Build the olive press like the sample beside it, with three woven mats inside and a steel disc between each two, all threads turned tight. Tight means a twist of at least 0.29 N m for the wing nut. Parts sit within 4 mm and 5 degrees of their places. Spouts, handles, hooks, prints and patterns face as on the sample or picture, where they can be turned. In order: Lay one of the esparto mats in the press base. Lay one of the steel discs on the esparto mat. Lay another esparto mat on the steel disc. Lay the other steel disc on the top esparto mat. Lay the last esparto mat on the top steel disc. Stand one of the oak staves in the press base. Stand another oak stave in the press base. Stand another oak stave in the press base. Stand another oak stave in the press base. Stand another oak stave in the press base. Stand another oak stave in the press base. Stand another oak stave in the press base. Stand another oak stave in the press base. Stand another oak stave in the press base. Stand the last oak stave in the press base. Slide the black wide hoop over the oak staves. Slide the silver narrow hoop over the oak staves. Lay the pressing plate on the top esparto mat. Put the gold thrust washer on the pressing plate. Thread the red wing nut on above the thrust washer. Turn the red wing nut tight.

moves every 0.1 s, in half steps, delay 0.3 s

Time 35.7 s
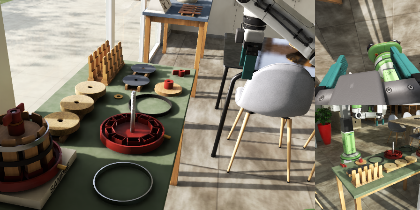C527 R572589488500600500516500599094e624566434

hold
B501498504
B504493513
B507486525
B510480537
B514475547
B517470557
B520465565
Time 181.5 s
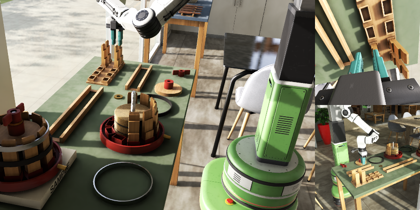C527 R457633669500600500403501525024e493584598

hold
hold
hold
hold
hold
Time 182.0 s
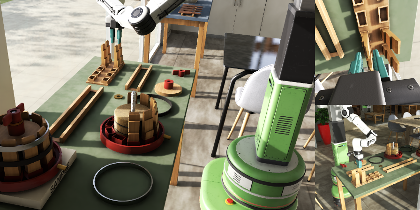C527 R455634677500600500402500518024e491584603

R501498498
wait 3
R503510499
R503522499
R500532500
R500534500
R502532501
R500526500
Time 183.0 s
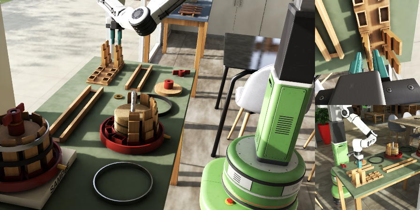C527 R456637677500600500402500519024e492586603

R500514500
R500504500
hold
R500500500500500500476
hold
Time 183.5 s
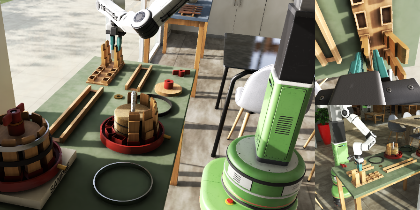C527 R456643677500600500402500519024e494588603

hold
hold
hold
hold
hold
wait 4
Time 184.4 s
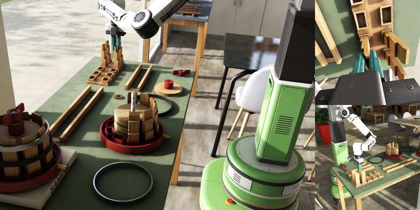C527 R456643677500600500402500519009e494588603

hold
R501484498
R501468498e489486495
R500452493e486480488
R502444479e490480479
R508442445500504500500e506484451
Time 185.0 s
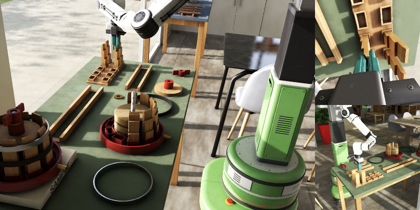C527 R456640677500600500402500519008e493587603

R512446410500510500500e515472416
R514458385500518500500e523460393
R516466374498526499500e538460388
R518472371498534499500e552466393
R517472370499540497500e558464397
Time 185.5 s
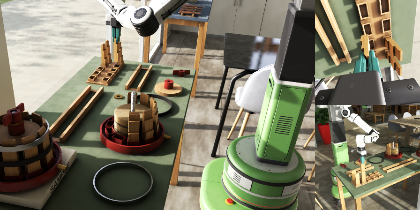C527 R458627660499600501403499525008e495580586

R517472370499544497500e565460402
R515470371498544499500e571456408
R515470371500544500500e575452415
R515470371500544500500e578450422
R517472372500544500500e580446430
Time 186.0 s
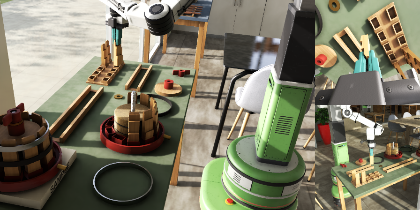C527 R462619627500600500418500557008e511570560

R517472372498544499500
R515474371498544499500
R515476371500544500500
R517476370500544500500
R517478370500544500500e569454471
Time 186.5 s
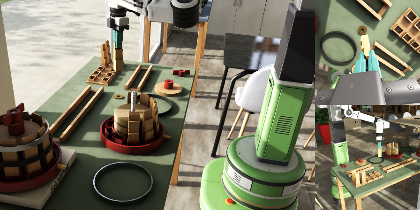C527 R467612593500600500447500585008e532558543

R515480371500544500500
R515484371497544501500
R517486370497544501500
R517486370500544500500
R517490370500544500500
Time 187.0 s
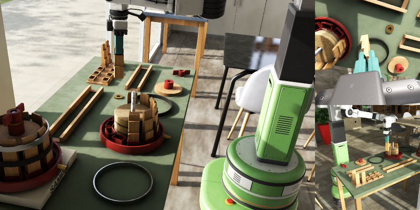C527 R471607559500600500483500599008e550548536

R517494370499546502500
R517496370497546501500
R515498371498544499500
R514504380498540499500
R513506393499536502500
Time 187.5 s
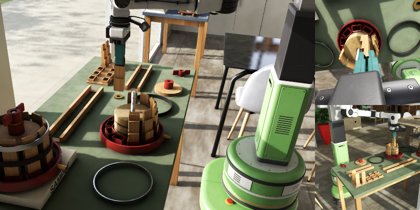C527 R476605524500600501523500597008e557543535

R507506423499528502500e479490498
R505504453497518501500
R502502479
hold
R497500501500502500500
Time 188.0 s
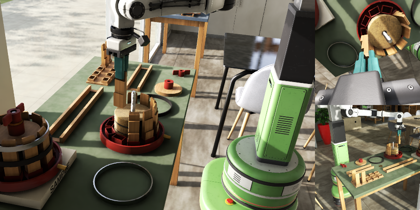C527 R479606501500600500549500587008e554541534

R499498502
hold
R500506500
R499520502
R499542502
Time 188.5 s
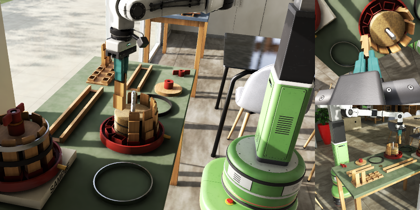C527 R479606500500600500550500586008e553541534

R500568500
R500588500
R500592500
R500580500e483536511
R499560502
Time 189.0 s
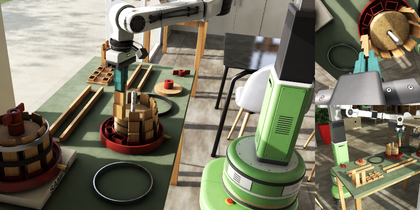C527 R478620500500600500550500586008e551548536

R502542501
R502534501
R500532500
R500530500
R500522500
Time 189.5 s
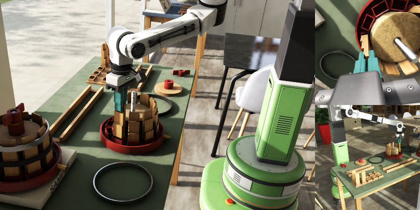C527 R478635500500600500550500586008e549556539

hold
R500500500
hold
hold
hold
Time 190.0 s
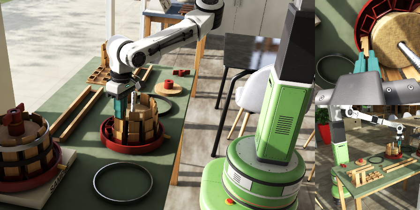C527 R478640500500600500550500586008e547558540

R500498500500500500512
hold
hold
hold
hold
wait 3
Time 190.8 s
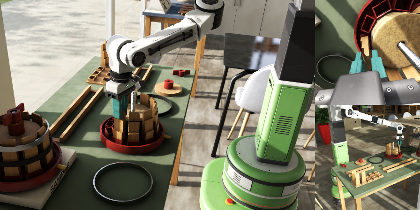C527 R478640500500600500550500586020e547558540

R500484500
R501468503
R499450509
R495446523500498500504e518470488
R487454556500494500500
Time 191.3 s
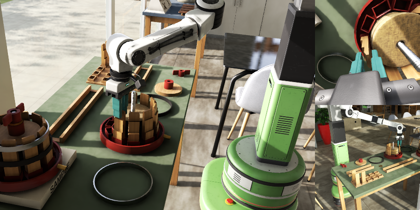C527 R478637500500600500550500586020e548557539

R482470593501490498500
R474486619501482498500
R473494628500474500500e503510502
R472500633502468501500e492514504
R472500633503462499500e483518508
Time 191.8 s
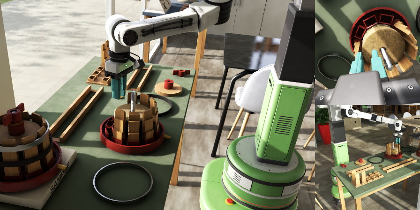C527 R474627517500600500544500590024e553554538

R471500634503458499500e471524512
R471500632500456500500e464528515
R471500632500454500500e455530518
R471500632500454500500e447532522
R472500633500456500500e439532527
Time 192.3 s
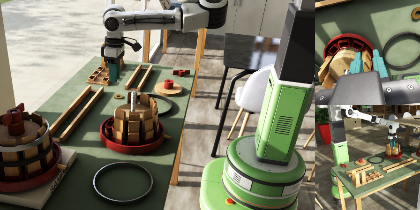C527 R467627552500600500511500599024e548559540

R472500633500456500500e436534532
R472500633503456499500e429534539
R471500632502456501500
R472502630500456500500
R472502633500456500500
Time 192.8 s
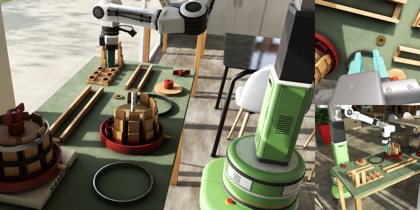C527 R459627587500600500471500596024e532567547

R472502633500454500500e422532568
R473502631500454500500e423526574
R473504631500456500500e424524582
R471504632502456501500e427524589
R471506632502456501500e431520594
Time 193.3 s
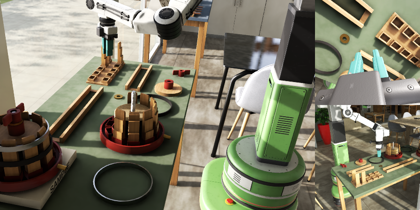C527 R452628621500600500436501577024e511576564

R472506630500456500500e437514600
R473508631500456500500e441508605
R472512630501456503500e447504606
R473514621501460503500e456502603
R477516607501464503500e466498595
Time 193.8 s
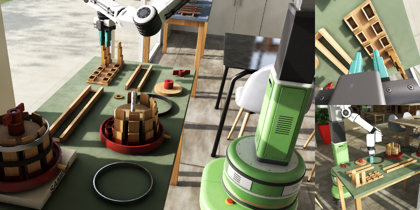C527 R444630655501600500411501546024e493580590

R483514577502472501500
R488512547502482501500
R492506519
hold
R498498499
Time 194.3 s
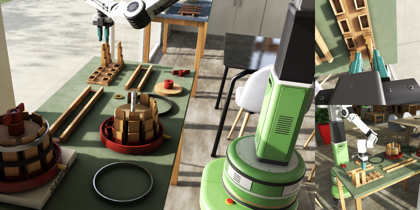C527 R439633679501600500402501519024e485580611

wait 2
R500510500
R499522502
R499532502
R500534500
R502532501
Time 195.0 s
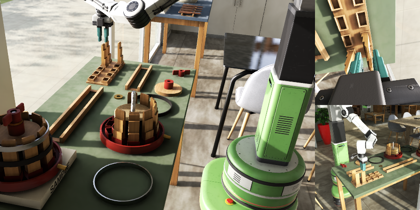C527 R439635680500600500402500518024e485581612

R502526501
R501514498
hold
hold
R499500502500498500476
